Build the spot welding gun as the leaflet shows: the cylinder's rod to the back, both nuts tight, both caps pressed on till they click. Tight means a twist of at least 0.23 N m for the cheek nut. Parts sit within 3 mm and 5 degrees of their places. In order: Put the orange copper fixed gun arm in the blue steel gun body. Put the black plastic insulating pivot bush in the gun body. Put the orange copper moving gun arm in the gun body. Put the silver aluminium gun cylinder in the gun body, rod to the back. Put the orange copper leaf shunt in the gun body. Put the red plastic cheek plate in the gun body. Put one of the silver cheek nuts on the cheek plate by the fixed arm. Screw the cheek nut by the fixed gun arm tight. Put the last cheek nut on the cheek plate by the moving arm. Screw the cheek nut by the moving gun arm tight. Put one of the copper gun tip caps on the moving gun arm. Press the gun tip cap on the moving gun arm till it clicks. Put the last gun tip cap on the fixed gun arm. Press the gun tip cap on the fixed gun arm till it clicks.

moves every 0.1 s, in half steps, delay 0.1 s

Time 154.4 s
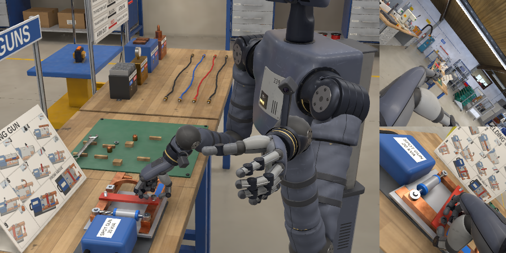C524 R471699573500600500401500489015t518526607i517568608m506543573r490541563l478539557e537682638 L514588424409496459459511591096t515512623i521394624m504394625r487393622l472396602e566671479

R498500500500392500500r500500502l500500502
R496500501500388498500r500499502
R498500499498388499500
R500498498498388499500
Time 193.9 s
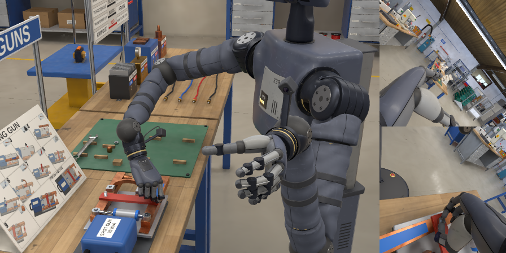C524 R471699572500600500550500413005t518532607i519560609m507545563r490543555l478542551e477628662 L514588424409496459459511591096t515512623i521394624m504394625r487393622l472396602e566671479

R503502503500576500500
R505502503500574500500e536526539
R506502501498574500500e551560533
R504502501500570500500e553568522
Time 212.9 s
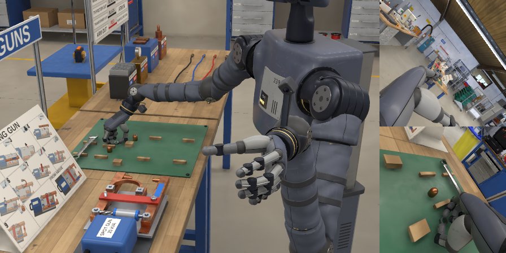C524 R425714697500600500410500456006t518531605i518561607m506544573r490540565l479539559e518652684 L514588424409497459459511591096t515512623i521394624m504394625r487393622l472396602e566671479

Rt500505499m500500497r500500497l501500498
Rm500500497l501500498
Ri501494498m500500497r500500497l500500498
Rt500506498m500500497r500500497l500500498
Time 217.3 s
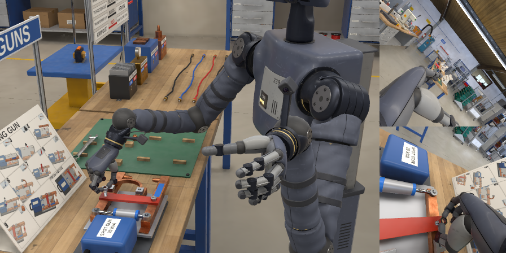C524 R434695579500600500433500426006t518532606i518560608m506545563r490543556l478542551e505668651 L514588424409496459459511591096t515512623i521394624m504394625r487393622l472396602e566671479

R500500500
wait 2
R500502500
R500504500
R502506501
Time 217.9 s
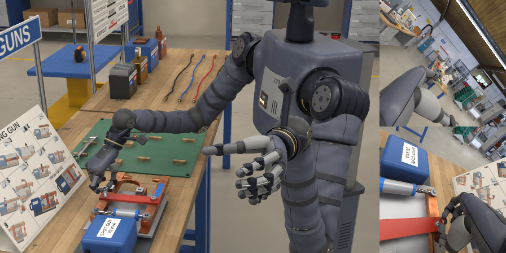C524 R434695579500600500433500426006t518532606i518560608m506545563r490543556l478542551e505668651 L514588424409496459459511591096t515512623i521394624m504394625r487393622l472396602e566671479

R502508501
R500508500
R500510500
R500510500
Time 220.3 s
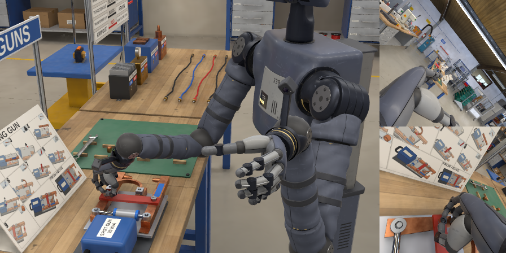C524 R435699580500600500426500567006t519532607i519560608m506545563r490543556l478542551e508674618 L514588424409497459459511591096t515512623i521394624m504394625r487393622l472396602e566671479

Rt500497501i500502500
Rt500496500i500503500
Rt500495501i500504500
Rt499496500i499506500m500499505r500498504l501498502
Rt499497500m500498507l500499503
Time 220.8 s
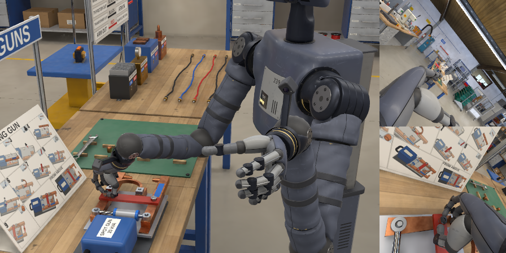C524 R435699580500600500425500567011t519528607i519564608m506545563r490543556l478542551e508674618 L514588424409496459459511591096t515512623i521394624m504394625r487393622l472396602e566671479

Rt499499499m500499509r500498507l501498506
Ri499500500m500500506l500499504
R500500500500494500500m500501504r500500502
R498500500500458500500r500500502l500500502
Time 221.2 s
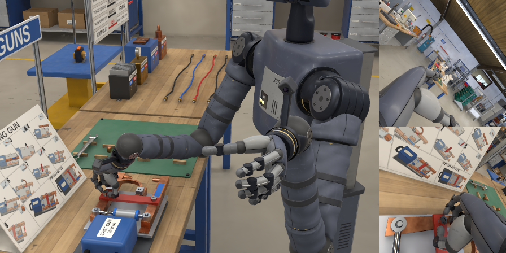C524 R435699580500600500425500567015t518526606i518568608m506543572r490541562l479540556e508674618 L514588424409496459459511591096t515512623i521394624m504394625r487393622l472396602e566671479

R499500502500418500500r500500502e503504590
R499500504500400500500m500500501
R499500502498398500500r500500502l500500502
R500500498498396500500
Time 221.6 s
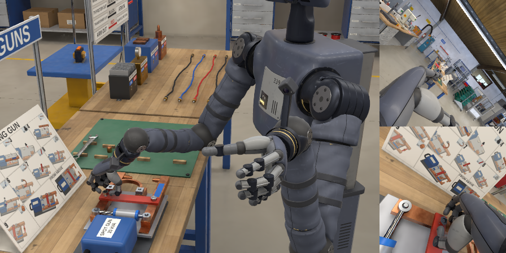C524 R434699580500600501401500514015t518526606i517568608m506544574r490541565l478540558e508673639 L514588425409496459459511591096t515512623i521394624m504394625r487393622l472396602e566671479

R500500498498396500500r500499501
R500500498498396499500
R498500500498398499500
R498498500498398499500
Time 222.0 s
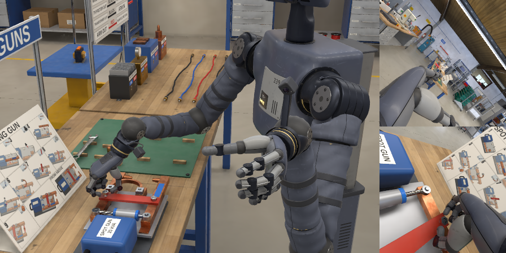C524 R434699579500600501414501449015t518526606i517568608m506544574r490540566l478540560e505667653 L514588424409496459459511591096t515512623i521394624m504394625r487393622l472396602e566671479

R498498499498396499500
R498498499498396500500
R500498498498398500500
R500498498498398499500
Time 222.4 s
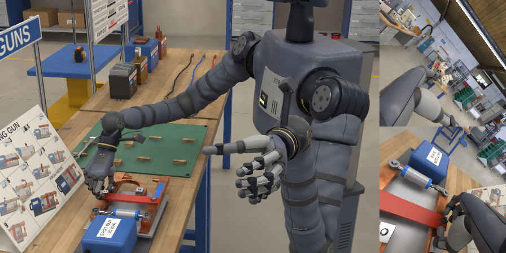C524 R434699579500600501474501404015t518526606i517568608m506544574r490540566l478540560e494656658 L514588424409496459459511591096t515512623i521394624m504394625r487393622l472396602e566671479

R499498496498396499500
R501498496500396498500
R503498497500398498500
R502498500500398498500
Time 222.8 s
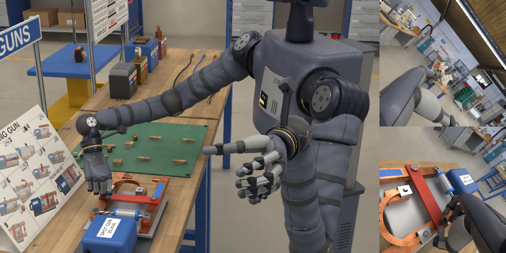C524 R434699579499600500556500417015t518526606i517568608m506544574r490540566l478540560e479647640 L514588424409497459459511591096t515512623i521394624m504394625r487393622l472396602e566671479

R502498500502396500500
R502498500502396500500
R502498500502398500500t500504500i501496500
R502498500502398500500t500505500i501495500
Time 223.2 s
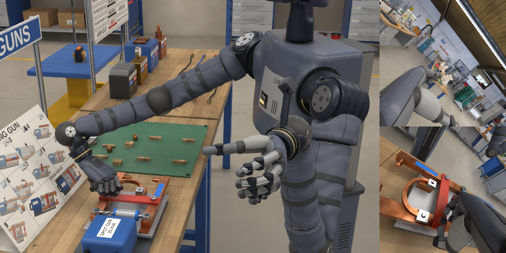C524 R435699579500600499598500480015t518526606i517568608m506544574r490540566l478540560e473638620 L514588424409497459459511591096t515512623i521394624m504394625r487393622l472396602e566671479

R502498501502404501500i501495500e491470447
R502498501502440501500i500495500
R500500502502478500500t500502500i500495500
Rt500501500i500495500
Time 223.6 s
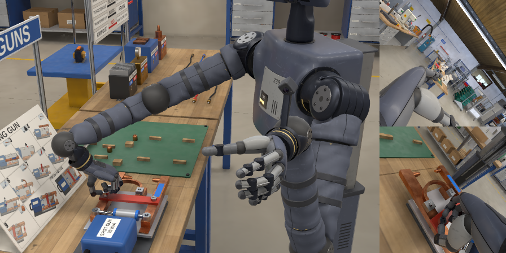C524 R435699579500600500594500533008t518530606i518562608m506544574r490540566l478540560e471634614 L514588424409497459459510591096t515512623i521394624m504394625r487393622l472396602e566671479

Rt500498500i500499500
Rt500501499i500497498m500500499l501500499
Rt500505497i501495496m500500497r500500497l501500498
Rt501507497i502493496l501500497
R500500500500508500500m500500497r500500497
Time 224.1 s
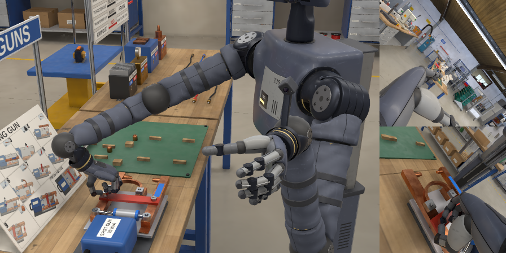C524 R435699579500600500594500534006t517531606i518560608m506544573r490540565l479540559e472634613 L514588424409496459459511591096t515512623i521394624m504394625r487393622l472396602e566671479

R500500500500542500500t501506497i502491496m500500497r500500497l500500498
R498500500500580500500i501491496m500500497r500500497l500500498
R499500502500600500500t500506497m500500497l500500498e503524571
R499502502498604500500m500500497r500500497l501501498
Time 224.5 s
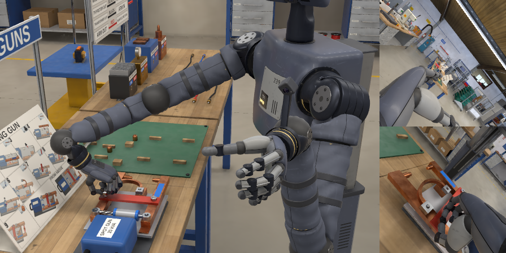C524 R435699578500600500600500504005t518532606i519560608m506544569r490540561l479540556e472636617 L514588424409497459459510591096t515512623i521394624m504394625r487393622l472396602e566671479

R499502502498602500500
R499502502500602500500m500500497r500501497l500501498
R500502502500604500500
R500502502500604500500e549534601
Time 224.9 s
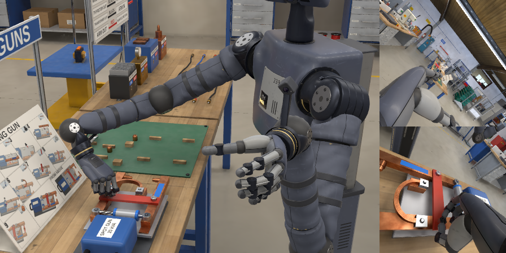C524 R434699579500600501568500427005t518532606i518560608m506544565r491540558l479541553e479646641 L514588424409496459459511591096t515512623i521394624m504394625r487393622l472396602e566671479

R500502502498602500500m500501498r499501499l500501498
R501502504498602500500
R503502503500600500500
R502502501500596502500r500502499
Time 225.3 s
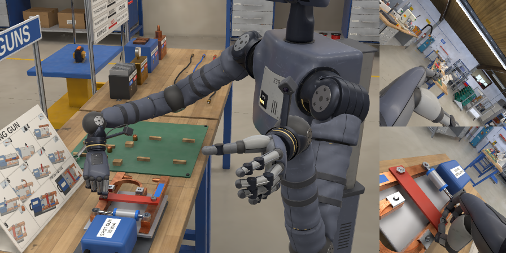C524 R434699579500600500508500400005t518532606i518560608m506545563r490541557l478542551e487650655 L514588424409496459459511591096t515512623i521394624m504394625r487393622l472396602e566671479

R502502501500592502500
R504502501500592500500
R504502501500596500500
R504502501500600502500e539554466
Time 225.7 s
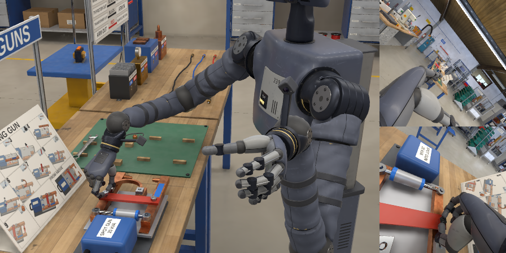C524 R434699580501600500442501419005t518532606i518560608m506545563r490543556l478542551e495654663 L514588424409496459459511591096t515512623i521394624m504394625r487393622l472396602e566671479

R504502499500602502500
R504502499500602500500
R504502499502604500500
R504502499502604500500
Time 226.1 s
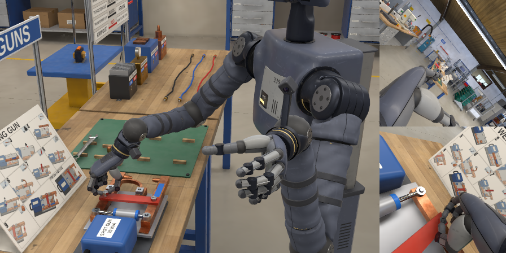C524 R434699580500600499401500490005t518532606i518560608m506545563r490543556l478542551e502668647 L514588425409496459459511591096t515512623i521394624m504394625r487393622l472396602e566671479

R503502497502604500500e501524393
R503502497502602500500
R503500497502576500500
R501500498502536500500
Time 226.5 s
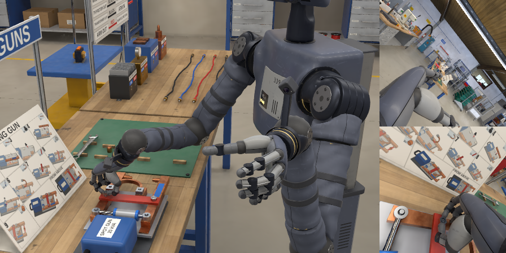C524 R435699580500600499420501560005t518532606i518560608m506545563r490543556l478542551e503671626 L514588424409496459459510591096t515512623i521394624m504394625r487393622l472396602e566671479

hold
R501500498502500500500
Rt501506498
Rt500503499i500496498
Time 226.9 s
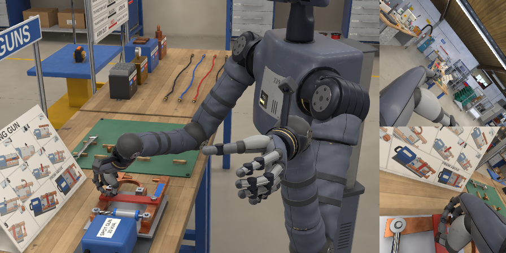C524 R435699580500600500426500567005t518532606i518560608m506545563r490543556l478542551e502671625 L514588425409496459459511591096t515512623i521394624m504394625r487393622l472396602e566671479

Rt500499500i500500501
Rt500498500i500502500
Rt500497500i500503500
Rt500496500i500504499
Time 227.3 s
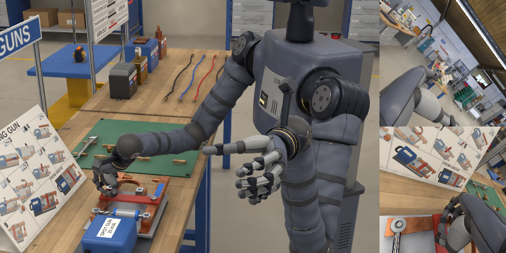C524 R435699580500600500426500567008t518531606i518562609m506545563r490543556l478542551e502671625 L514588424409496459459511591096t515512623i521394624m504394625r487393622l472396602e566671479

Rt499495501i499507499m500499503r500499502l500499502
Rt499496500i499505499m500499507r500499504l500499503
Rt500498500m500499509r500497505l501498506
Rr500499506l500499504
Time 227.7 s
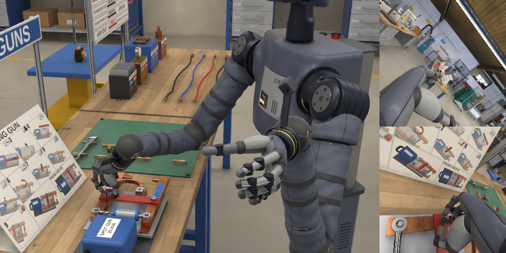C524 R435699580500600500425500567015t517526607i517568608m506544566r490542558l478541552e502671625 L514588424409497459459511591096t515512623i521394624m504394625r487393622l472396602e566671479

Rm500500504r500500504l500500503
R499500502500474500500m500500503r500501503l500500502
R497500503500432500500r500500502
R499502502500406500500r500500502e500490603
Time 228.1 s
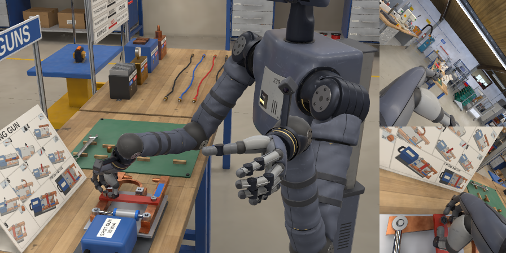C524 R435699580500600500421500561016t517526607i517568607m506543573r490541563l478540557e502671627 L514588424409497459459510591096t515512623i521394624m504394625r487393622l472396602e566671479

R499500502500400500500l500500501
R500500500498398499500r500499501
R500500498498396499500r500499501
R500498498498398500500l501499501
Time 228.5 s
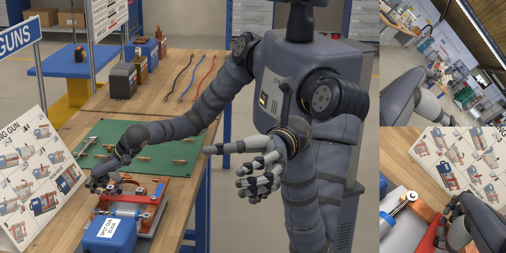C524 R434699580500600501400501493016t517526607i517569607m506543574r490541565l478540558e502667648 L514588425409496459459511591096t515512623i521394624m504394625r487393622l472396602e566671479

R500498498498398500500
R498498499498400499500
R496498499498404499500
R499498496496406499500e449438512
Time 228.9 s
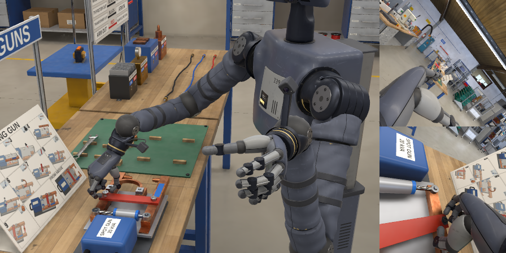C524 R434700579500600502432501426016t517526607i517569607m506543574r490540566l479539559e496656662 L514588425409496459459511591096t515512623i521394624m504394625r487393622l472396602e566671479

R500498498498406499500e443438495
R496498501498404500500
R500498498498400499500
R501500498500398498500
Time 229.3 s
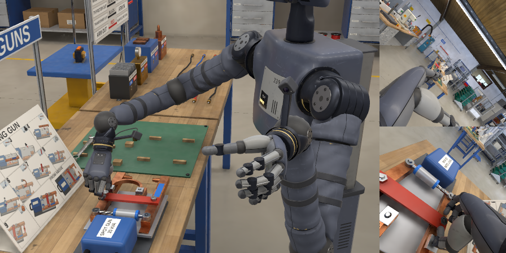C524 R434699579499600501496501400016t517526607i517569607m506543574r490540566l479539559e486645660 L514588424409496459459511591096t515512623i521394624m504394625r487393622l472396602e566671479

R501498498500398498500
R501498498500398498500
R501498498500398500500
R503498497502398500500
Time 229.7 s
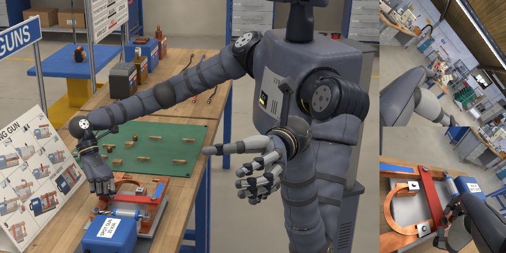C524 R434700579500600500566500425016t517526607i517569607m506543574r490540566l479539559e476642642 L514588424409497459459511591096t515512623i521394624m504394625r487393622l472396602e566671479

R504498499502398500500
R502498500502398500500t500505500i500495500
R502498501502398501500
R502496501502414501500i501495500e493478446
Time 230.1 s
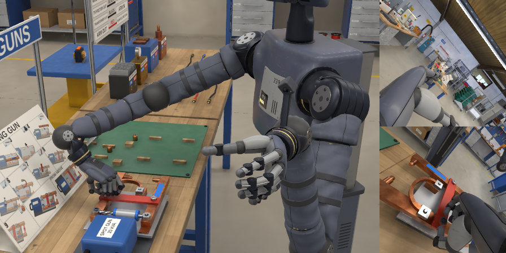C524 R435700579500600499600500491015t517526607i517568608m506543574r490540566l479539559e471635621 L514588424409497459459511591096t515512623i521394624m504394625r487393622l472396602e566671479

R500498502504452499500i501495500
Rt500497500i501495500
Ri500495500
R500500500500500502500i500495500
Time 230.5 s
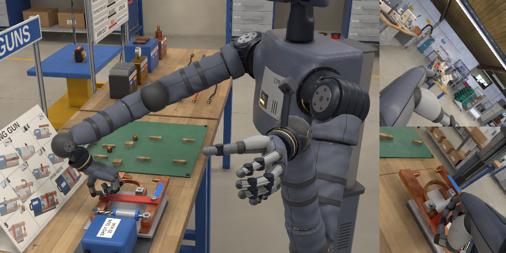C524 R435699579501600500595500531008t517529607i518561608m506543574r490540566l479539559e471632613 L514588424409496459459511591096t515512623i521394624m504394625r487393622l472396602e566671479

Rt500502499i500498499
R500500500500500500500t501506498i501496497m500500497r500500498l500500498
Rt501509497i502494496r500500497
R498500499500516500500m500500497l501500497
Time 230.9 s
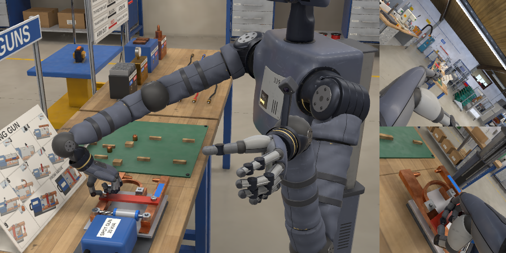C524 R435699579500600500595500531006t518530606i518559607m507543573r490540565l479539558e471633614 L514588424409496459459511591096t515512623i521394624m504394625r487393622l472396602e566671479

R498500500500554500500t500507498i501492497m500500497r500500497
R498500500500588500500m500500497r500500497l501501497
R498502500500600500500t500506497i501491496m500500497r500500497
R498502500498602500500m500500497r500500497l500500498e511528598
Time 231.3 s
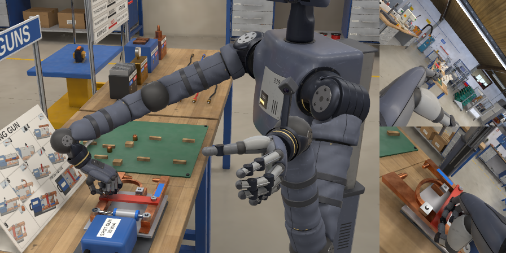C524 R435699579500600500600500495005t518532606i518559608m507543569r490540562l479539556e471635619 L514588424409496459459510591096t515512623i521394624m504394625r487393622l472396602e566671479

R498502500498602500500m500500497r500500497l500500498
R499502502500602500500
R500502502500602500500m500500497r500501498l500501498
R500502502500602500500
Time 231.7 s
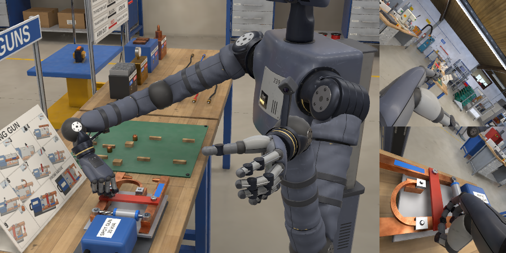C524 R434699579500600501562501422005t518532606i519560608m507543566r491540559l479540553e478643646 L514588424409496459459511591096t515512623i521394624m504394625r487393622l472396602e566671479

R501502504498602500500
R501502504498602500500m500501499r499501499l500501499
R502502501500600500500e547520561
R504502499500596500500e558550529
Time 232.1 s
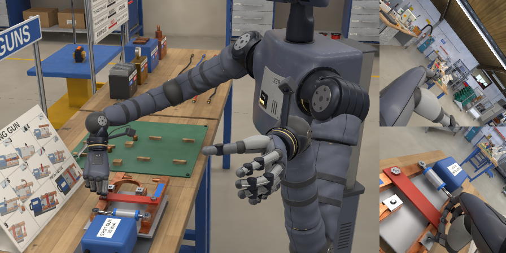C524 R434699579500600501500501400005t518532606i519560608m507544564r490541558l479541552e485645659 L514588424409496459459511591096t515512623i521394624m504394625r487393622l472396602e566671479

R504502501500596500500m500501499r500501499e563566503
R504502501500598502500
R504502501500600502500
R504502499500602502500
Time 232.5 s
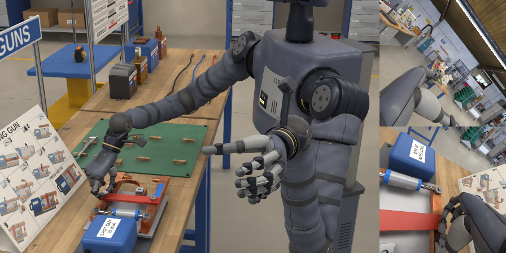C524 R434699580501600500434501425006t518532606i519560609m507545563r490542556l478541551e497656662 L514588424409496459459511591096t515512623i521394624m504394625r487393622l472396602e566671479

R504502499500602500500i501491495r500501499
R504502499502602500500
R504502499502602500500
R504502499502604500500
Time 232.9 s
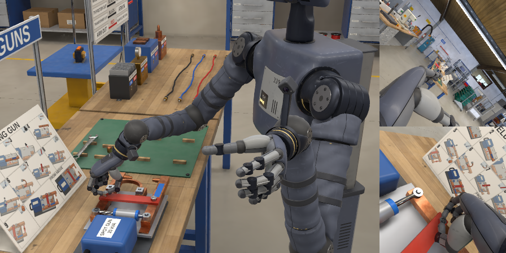C524 R434699580500600499400500500006t518532606i519560609m507545562r490543556l478541551e503669644 L514588425409496459459511591096t515512623i521394624m504394625r487393622l472396602e566671479

R503502497502604500500
R503502497502592500500e489502404
R503502497502554500500
R501502498504520499500
